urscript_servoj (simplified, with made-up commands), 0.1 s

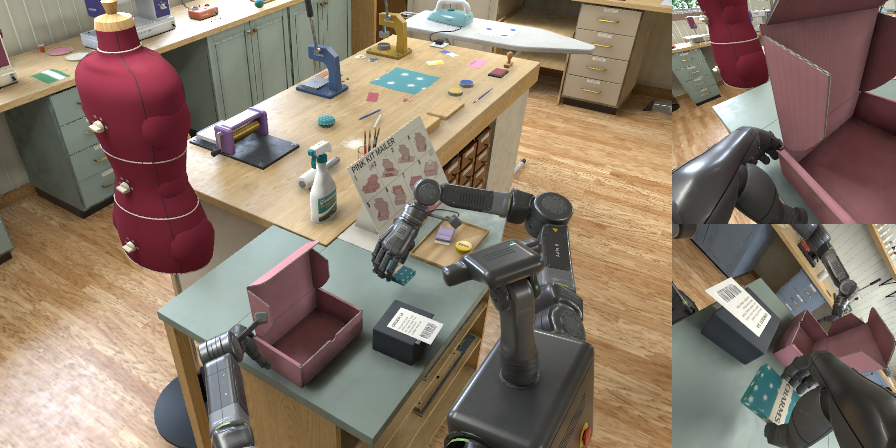R joints 136 65 -113 95 134 -71 -69, 500 -283 945, 19 1 -98, 0 100 1, 53, tips 15 13 124, 21 81 125, 4 81 125, -12 80 122, -27 77 109. L joints 109 40 -97 79 114 -46 18, 636 98 886, -20 -46 -86, -92 40 0, 74, tips 15 -2 124, 21 -91 125, 4 -91 125, -13 -91 122, -28 -93 108. Torso joints 153. Base. Camera -92 731 1920, 50 -65 -58, -80 -60 -2
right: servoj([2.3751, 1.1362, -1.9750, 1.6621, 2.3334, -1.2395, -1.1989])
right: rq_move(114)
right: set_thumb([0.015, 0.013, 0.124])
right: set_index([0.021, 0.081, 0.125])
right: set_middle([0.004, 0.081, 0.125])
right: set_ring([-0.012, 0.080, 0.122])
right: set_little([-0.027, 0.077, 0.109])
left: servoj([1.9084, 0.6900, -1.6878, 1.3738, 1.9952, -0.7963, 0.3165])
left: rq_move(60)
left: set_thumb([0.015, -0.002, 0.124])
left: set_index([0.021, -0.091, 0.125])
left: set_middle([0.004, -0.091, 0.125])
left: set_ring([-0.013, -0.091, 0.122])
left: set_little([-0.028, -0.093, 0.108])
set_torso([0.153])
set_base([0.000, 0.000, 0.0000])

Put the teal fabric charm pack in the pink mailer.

right: servoj([2.3655, 1.0315, -1.9723, 1.7331, 2.3186, -1.1132, -1.0642])
right: rq_move(153)
right: set_thumb([0.014, 0.028, 0.122])
right: set_index([0.021, 0.073, 0.124])
right: set_middle([0.004, 0.076, 0.125])
right: set_ring([-0.012, 0.078, 0.122])
right: set_little([-0.028, 0.078, 0.109])
left: servoj([1.9055, 0.6897, -1.6880, 1.3725, 1.9957, -0.7952, 0.3146])
left: rq_move(61)
left: set_ring([-0.013, -0.090, 0.122])
set_torso([0.154])
set_base([0.000, 0.000, 0.0004])
